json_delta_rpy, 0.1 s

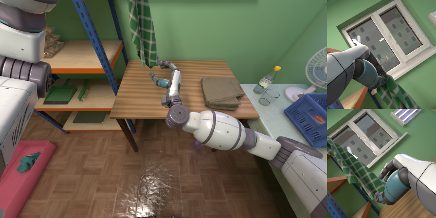R 703 27 1065, 73 69 0, 64 -68 37, 46, tips 22 25 153, 30 91 155, 6 92 155. L 829 120 1472, 70 -15 -70, -68 15 -72, 0, tips 22 -45 154, 30 -65 155, 9 -64 155. Base. Head 0 52. Camera 212 1 1385, 62 0 -78, 0 -100 0

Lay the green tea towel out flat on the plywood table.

{"right": {"position": {"x": 3.1, "y": 6.9, "z": -0.6}, "rotation": {"roll": 1.3, "pitch": -0.7, "yaw": -0.7}}}
